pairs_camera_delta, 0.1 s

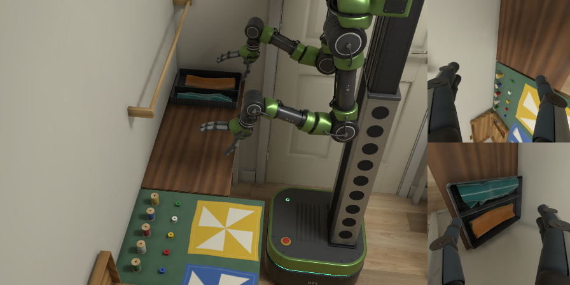R 83 -336 2319, -64 50 58, -76 -54 -36, 126, tips 0 -75 145, 12 74 147, -12 74 146. L 7 -7 1922, -78 38 49, 61 64 47, 126, tips 0 75 145, 12 -74 147, -12 -74 146. Base. Camera 1506, 0 -74 -68

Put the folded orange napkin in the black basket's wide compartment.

R: position x=-3 y=+10 z=-28 rotation rx=+0.0 ry=-1.3 rz=+1.4 thumb thumb_x=+0 thumb_y=+0 thumb_z=+0 index index_x=+0 index_y=+0 index_z=-1 middle middle_x=+0 middle_y=+0 middle_z=+0 | L: position x=+0 y=+0 z=+0 thumb thumb_x=+0 thumb_y=+0 thumb_z=+0 index index_x=+0 index_y=+0 index_z=+0 middle middle_x=+0 middle_y=+0 middle_z=+0 | base forward=+0 left=+0 turn_left=+0.0
